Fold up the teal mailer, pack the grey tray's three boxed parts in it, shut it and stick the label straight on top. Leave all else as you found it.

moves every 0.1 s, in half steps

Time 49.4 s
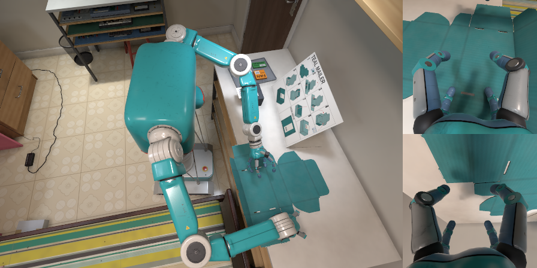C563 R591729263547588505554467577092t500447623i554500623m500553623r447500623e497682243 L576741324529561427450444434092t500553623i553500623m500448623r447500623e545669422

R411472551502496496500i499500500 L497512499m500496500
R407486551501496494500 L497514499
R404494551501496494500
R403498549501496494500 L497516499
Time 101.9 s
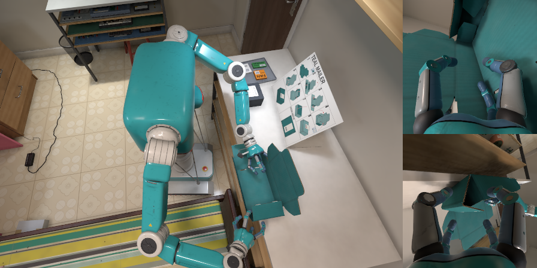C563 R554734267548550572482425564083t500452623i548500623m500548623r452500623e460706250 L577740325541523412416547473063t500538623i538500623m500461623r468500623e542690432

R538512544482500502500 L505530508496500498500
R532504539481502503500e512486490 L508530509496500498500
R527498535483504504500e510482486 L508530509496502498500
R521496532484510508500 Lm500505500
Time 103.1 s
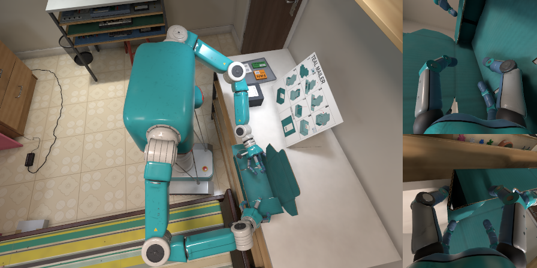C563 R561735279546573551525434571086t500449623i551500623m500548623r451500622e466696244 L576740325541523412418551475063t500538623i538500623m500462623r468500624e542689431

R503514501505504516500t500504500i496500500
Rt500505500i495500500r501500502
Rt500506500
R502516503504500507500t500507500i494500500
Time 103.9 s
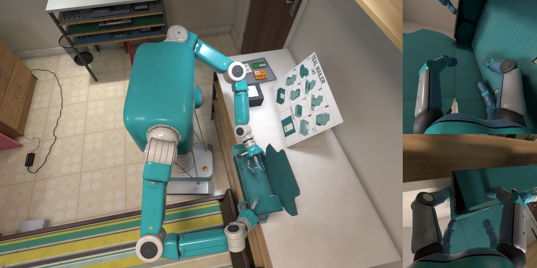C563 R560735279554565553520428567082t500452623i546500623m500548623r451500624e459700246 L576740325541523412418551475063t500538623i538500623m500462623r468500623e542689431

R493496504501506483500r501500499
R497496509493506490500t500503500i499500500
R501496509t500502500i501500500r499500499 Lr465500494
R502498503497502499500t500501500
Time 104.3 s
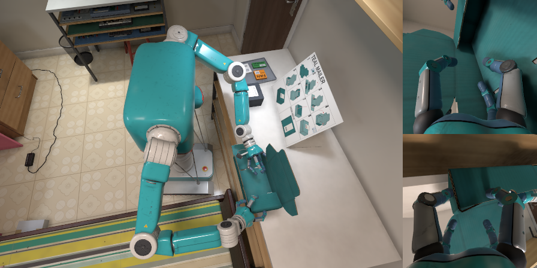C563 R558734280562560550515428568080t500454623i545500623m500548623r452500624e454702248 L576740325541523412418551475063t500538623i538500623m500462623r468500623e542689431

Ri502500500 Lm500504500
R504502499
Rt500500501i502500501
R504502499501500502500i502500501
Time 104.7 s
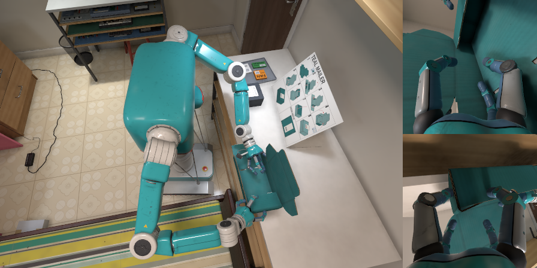C563 R558734280562561549515429568081t500454623i547500623m500548623r452500623e453702248 L576740325541523412418551475063t500538623i538500623m500462623r468500623e542689431

R509504499502500513500t500499501
R512508497504500528500t500499500i501500500
R514510496504500536500
R514510496501500538500t500499499 Lr464500494
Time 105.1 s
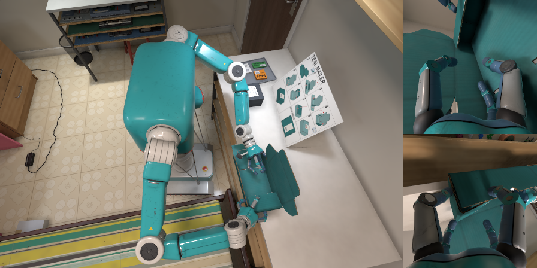C563 R559735280549571551529432567082t500452624i550500623m500548623r452500623e460698245 L576740325541523412418551475063t500538623i538500623m500462623r468500623e542689431

R513510498496498538500
R513510501494496538500i499500500
R511512502490496535500i498500500
R509512503487496535500
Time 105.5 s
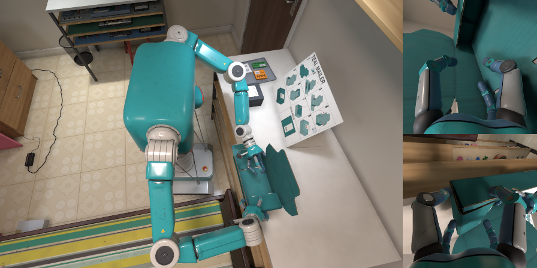C563 R560737280527584546544446572083t500452623i550500623m500548623r451500623e473692242 L576740325541523412418551475063t500538623i538500623m500462623r468500623e542689431

R508512502487496535500i497500500
R507512500490498535500
R507512500490498535500
R507512500491498537500
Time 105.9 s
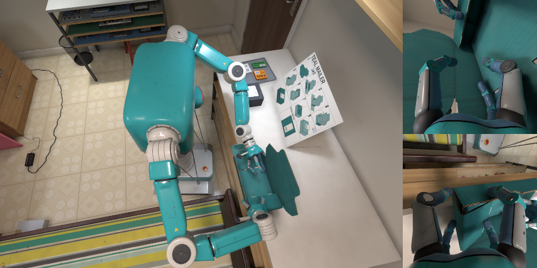C563 R560740280503592539554465577083t500452623i549500623m500548623r451500623e487689243 L576740325541523412418551475063t500538623i538500623m500462623r468500623e542689431

R509508499491496537500i498500500
R508504497492494536500
R508498495493490533500
R508494495493488533500
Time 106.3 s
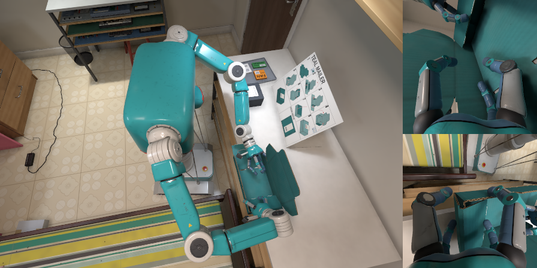C563 R560740279478592533556484581084t500452623i548500623m500549623r451500623e500689247 L576740325541523412418551475063t500538623i538500623m500462623r468500623e542689431

R508494495494486535500m500499500e565488527
R511494495494486535500e565478527
R525496498e553480523 Lm500504500
R538502504497498502500i500500499e537484516
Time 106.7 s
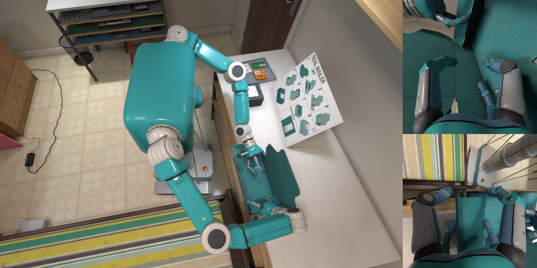C563 R562738279459587528552497585083t500452623i547500623m500548623r451500623e513686252 L576740325541523412418551475063t500538623i538500623m500461623r468500623e542689431

R539506505494504487500i501500500e515488505
R532508505491506479500e491494494
R520510506490508473500e477496484
R513512506486508471500
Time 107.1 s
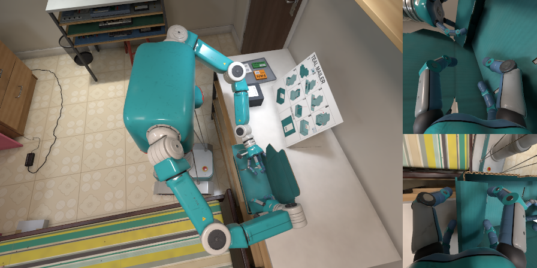C563 R568740280475594523555494583083t500452623i548500623m500548623r451500623e513684252 L576740325541523412418551475063t500538623i538500623m500462623r468500623e542689431

R509512503485508469500m500500499 Lr463500494
R509512503485508469500
R509512503485506469500e463506484
R509512503485506469500
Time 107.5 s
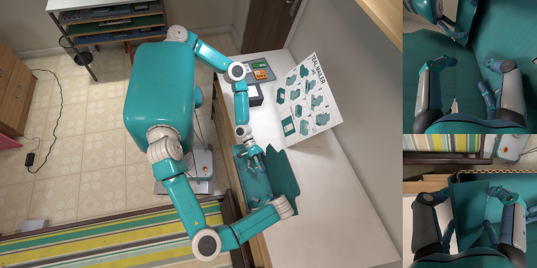C563 R569742281499599512557491582082t500452623i548500623m500547622r451500623e505684247 L576740325541523412418551475063t500538623i538500623m500462623r468500623e542689431

R508510502491504479500m500501501
hold
hold
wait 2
Ri499500500
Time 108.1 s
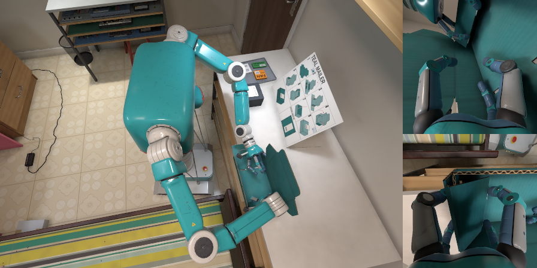C563 R570743282505599510557489581083t500452623i549500623m500548623r452500623e502684246 L576740325541523412418551475063t500538623i538500623m500462623r468500623e542689431

Lr464500494
R507504500
R509504499
hold
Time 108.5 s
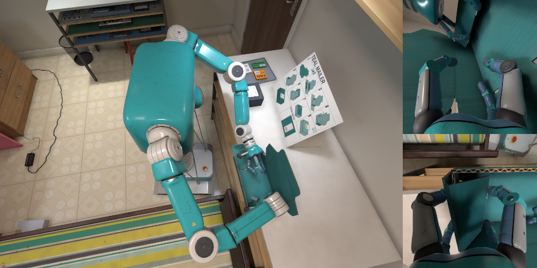C563 R570743282505599510557489581083t500452623i549500623m500548623r452500623e503684246 L576740325541523412418551475063t500538623i538500623m500462623r468500623e542689431

Ri498500500
hold
Rt500505500i499500500m500495500r504500500
hold
R505504497t500505500i499500500m500495500r505500500
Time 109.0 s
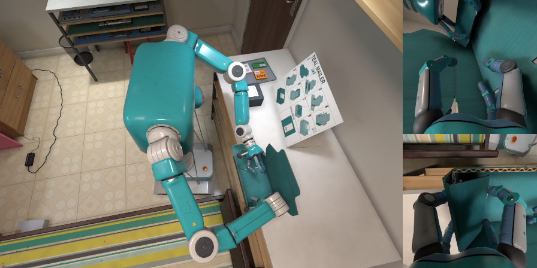C563 R570743282505599510557489581075t500456623i549500623m500545623r455500623e503684246 L576740325541523412418551475063t500538623i538500623m500462623r468500623e542689431

Rt500505500i499500500m500495500r505500500
Rt500505500m500499500r505500500
Rt500505500r505500500
Rt500499500m500501500r505500500
Rr505500500
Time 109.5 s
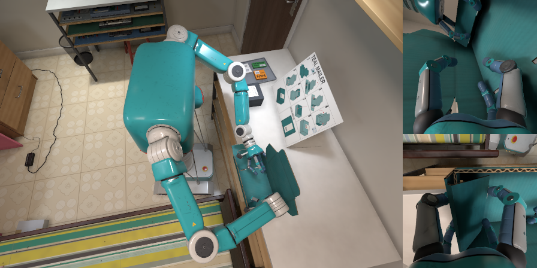C563 R570743281505599510557489581072t500459623i549500623m500544623r460500624e503684246 L576740325541523412418551475063t500538623i538500623m500462623r468500623e542689431

Rt500509498i486500499m500487498r513500497
Rt500524493i466500492m500467490r532500488
Rt500534486i452500481m500454478r545500476
Rt500529485m500463480r541500475
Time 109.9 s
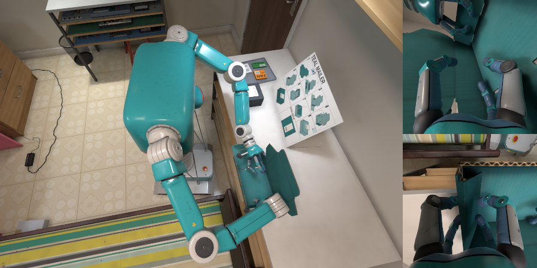C563 R570743280505599509558489581035t500473620i523500618m500521617r471500621e503684246 L576741325541524412418551475063t500538623i538500623m500462623r468500623e542689431

Rt500523488i474500487m500473485r536500477
Ri479500490m500478489
R503502505
Rm500478488
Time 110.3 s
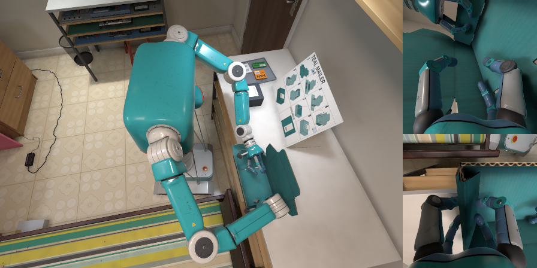C563 R570743280505599510558489581033t500473620i521500618m500519617r472500621e503684246 L576740325541524412418551475063t500538623i538500623m500462623r468500623e542689431

R502504503i479500489
R504504502497498499500 Lm500505499
R504506499494498499500
R503508498493500500500
R504508495493500500500
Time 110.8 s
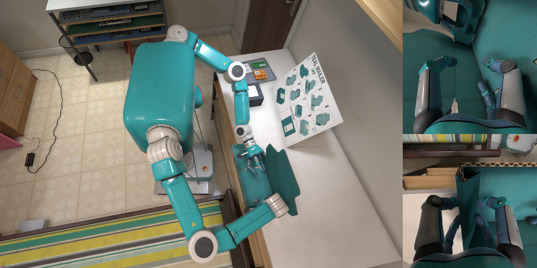C563 R570743280506599508558490581032t500474620i521500618m500519617r472500621e503684246 L576740325541523412418551475063t500538623i538500623m500462623r468500623e542689431

R506510494493498500500
R505512492493498500500
R505512490493500500500
R506514487490500499500
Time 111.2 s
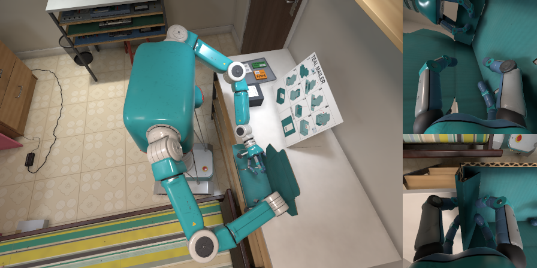C563 R571743280506600506558491581032t500474620i521500618m500519617r473500621e503684246 L576740325541523412418551475063t500538623i538500623m500462623r468500623e542689431

R505514485 Lm500504500
R506512484490500499500
R507512481
R506512480
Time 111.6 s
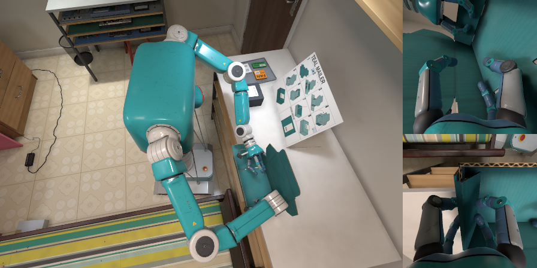C563 R571743280507600504557493582032t500474620i521500618m500519617r474500621e503684246 L576740325541523412418551475063t500538623i538500623m500461623r468500623e542689431

R505510478
R505510475
R505508475
hold
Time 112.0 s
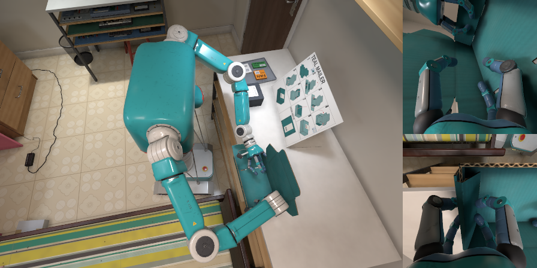C563 R571743280507600504557492582032t500475620i521500618m500520617r474500621e503684246 L576740325541523412418551475063t500538623i538500623m500462623r468500623e542689431

Lm500504499
R502508475
hold
R502510475
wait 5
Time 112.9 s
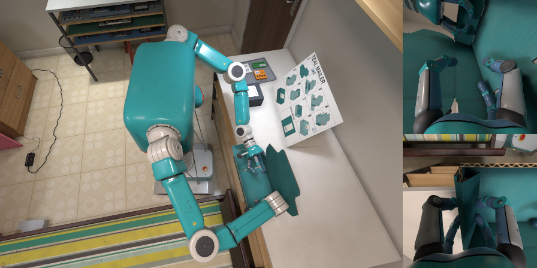C563 R571743280507600504557492582032t500475620i521500618m500520617r474500621e503684246 L576740325541523412418551475063t500538623i538500623m500462623r467500623e542689431

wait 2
R504508481t500520489i479500490r533500479
R506508487t500513495i487500496m500487495r524500488
R506506491t500500501i503500503m500503503r506500498
R506504494495500503500t500492503i513500505m500514506r493500502
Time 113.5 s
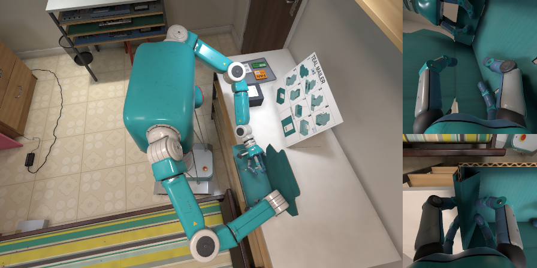C563 R571743280507600503557493582035t500472621i522500618m500521618r473500622e504684246 L576740325541523412418551475063t500538623i538500623m500462623r467500623e542689431

R505500492503500508500t500491503i515500506m500517506r491500502 Lm500503500
R499494491513498516500t500492502i515500505m500516504r490500502
R496488493519498521500t500497500i510500502m500506501r495500501
R494488494519496526500m500501500r499500500
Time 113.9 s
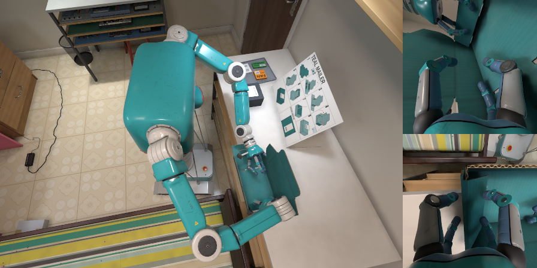C563 R570741279495599513557493582060t500464623i539500624m500538624r464500624e505684247 L576740325541523412418551475063t500538623i538500623m500462623r468500623e542689431

R494488494517494530500i501500500
R494488494516494532500i496500499m500497499
R491488494513494535500i495500499
R488490493509492535500m500497499
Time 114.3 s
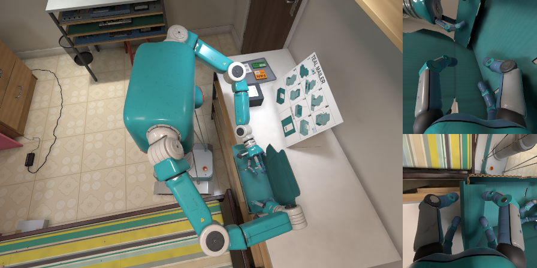C563 R567738278471593523555497584058t500465623i536500623m500536623r465500623e512684251 L576740325541523412418551475063t500538623i538500623m500462623r468500623e542689431

R485490491506490534500e536492519
R480492491504490531500e530482514
R472494490501492523500m500498500e509478499
R465498490500496512500e486478483
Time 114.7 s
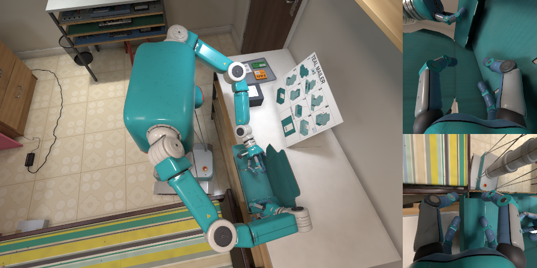C563 R560736276452585522549505587057t500465623i536500623m500535623r465500623e517681253 L576740325541523412418551475063t500538623i538500623m500462623r468500623e542689431

R464502492502502499500e464482471
R472506494503506486500
R483510497504510476500
R492510498504512469500
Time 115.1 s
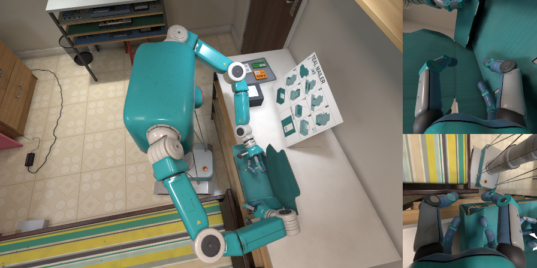C563 R555737275464590526554497584057t500464623i535500623m500535623r465500623e507677246 L576740325541523412418551475063t500538623i538500623m500462623r468500623e542689431

R496510501504512466500m500498501
R498510501504512466500m500499501e438486474
R506508501504512469500
R514508503504510473500
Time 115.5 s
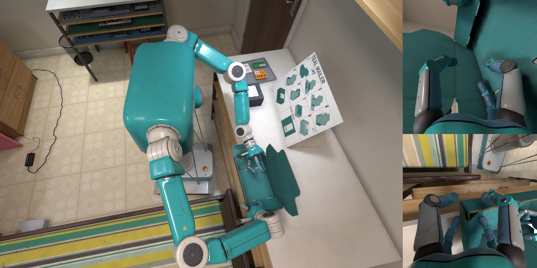C563 R555739276490595530558481579056t500464623i535500623m500534624r465500623e495673240 L576740325541523412418551475063t500538623i538500623m500462623r467500623e542689431

R522506505502508477500
R527504504500506481500
R521502503501504490500m500500499
hold
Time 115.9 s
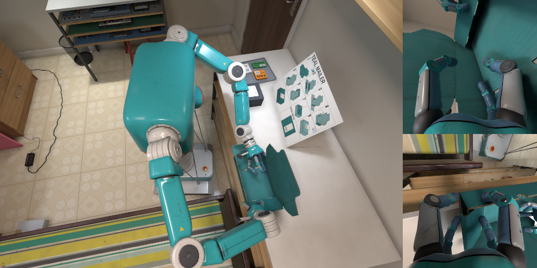C563 R558739277501595531558474577056t500464623i536500623m500534624r465500623e491673239 L576740325541523412418551475063t500538623i538500623m500462623r467500623e542689431

hold
R504502499500500500500
Ri498500500
Rt500504500i499500500r501500500
R505504504t500505500
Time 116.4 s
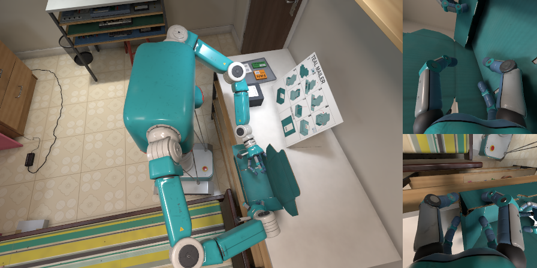C563 R559739277502595531558474577056t500465623i536500623m500535623r465500623e491673239 L576740325541523412418551475063t500538623i538500623m500462623r468500623e542689431

R504504507498500501500t500505500
R502506503493500500500t500505500
R502506499484500498500t500505499i491500498m500492499r509500498
R502506496479500497500t500518493i472500489m500472489r528500489
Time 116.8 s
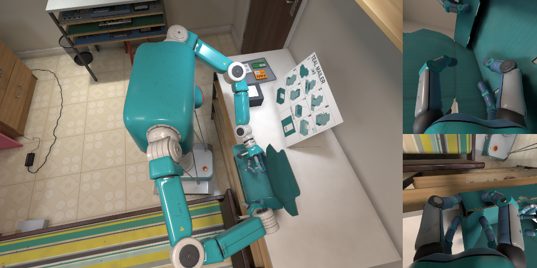C563 R558740278502597526558478579050t500471623i535500623m500534623r466500623e492673239 L576740325541523412418551475063t500538623i538500623m500462623r468500623e542689431

R501506494476500496500t500527485i458500476m500458476r541500476
R501506494475500495500t500527483i461500475m500462475r539500475
R503504501478500495500t500517489i475500484m500478486r532500479
R503504501482500498500t500508495i482500489m500485491r529500481
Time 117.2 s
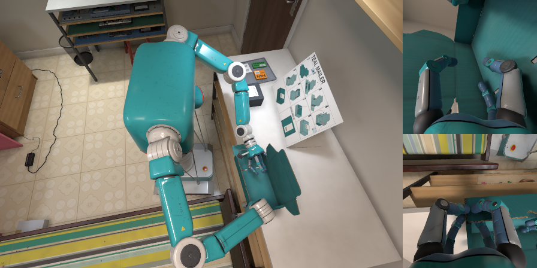C563 R558741276506600508558490581005t500491614i511500614m500509613r482500618e493671239 L577740325542523412418551474063t500538623i538500623m500461623r466500623e542689431

R502506499484500498500
R501508497487500499500 Lr466500494
R499508496490498499500m500484490
R498508494494498502500
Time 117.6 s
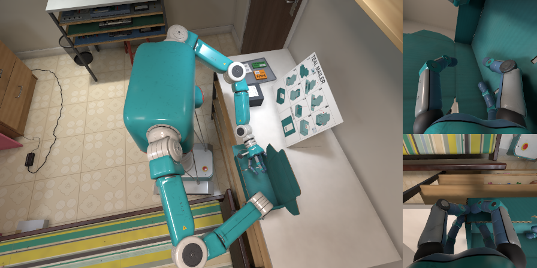C563 R557741275508600498557497582005t500492614i510500614m500510613r483500619e494672240 L577740325542523412418551474063t500538623i538500623m500461623r466500623e542689431

R497508492497500502500r527500480
R496508491497500502500
R495510492497500502500t500506496 Lm500504500
hold
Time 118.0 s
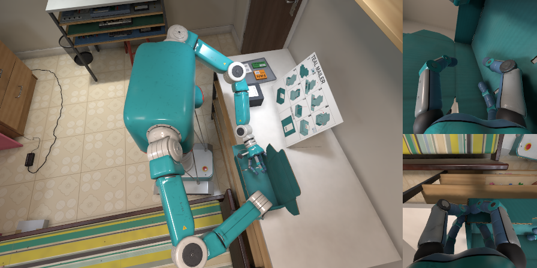C563 R557741275509600496557498582005t500493613i509500614m500511614r484500618e493671240 L577740325542523412418551474063t500538623i538500623m500462623r466500623e542689431

R496508491m500482489
hold
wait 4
R497512492492500503500
R497514492487500502500 Lm500503499
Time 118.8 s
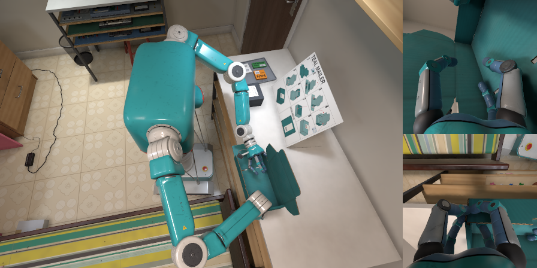C563 R557741275509599495557499582005t500493613i508500614m500511614r484500618e494672240 L577740325542523412418551474063t500538623i538500623m500462623r466500623e542689431

R498516494484500501500
R500520493484500501500
R500522493486502500500
R500524493487502502500i485500490r525500481 Lr467500494
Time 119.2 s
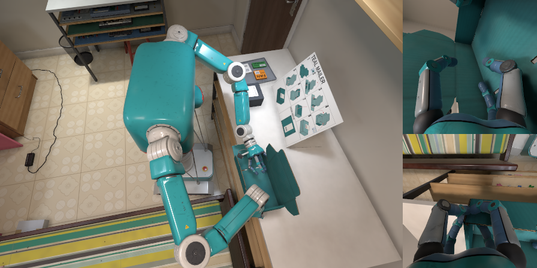C563 R557741275511598484557506582005t500493613i508500613m500511613r485500618e496673241 L577740325542522412418551475063t500538623i538500623m500462623r466500623e542689431

R500524493489500502500
R500524493492500503500m500482490
R500524493495500503500 Lm500503500
hold
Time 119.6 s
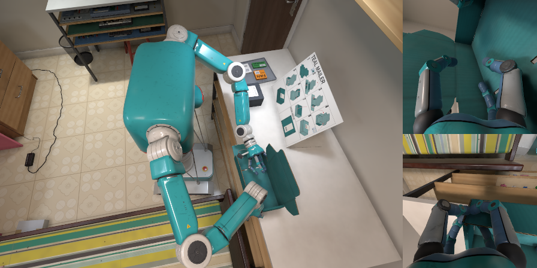C563 R557742275512597479557510581005t500493613i508500613m500512613r485500618e497674241 L577740325541522412418552475063t500538623i538500623m500462623r466500623e542689431

hold
R503520493506500506500i486500491
R506514494512500507500
R507510496516500506500
